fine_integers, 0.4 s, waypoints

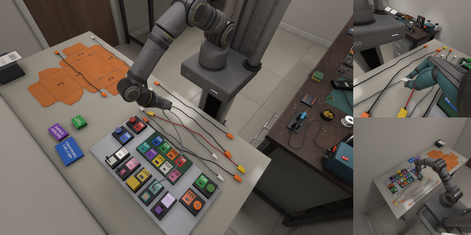R 393 10 83, -44 -32 -84, -39 91 -14, 1, tips 10 27 105, 14 43 105, 6 37 56. Base. Camera 747 357 696, -45 -36 -82, -67 74 5
39272,1028,8275,4677,-25605,3295,62,1028,2698,10540,1400,4308,10537,562,3732,5552,0,0,0

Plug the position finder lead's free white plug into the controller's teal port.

38230,-813,2673,7702,-22454,2593,0,1337,4059,10194,1513,3565,10291,561,3733,5437,2,1,0
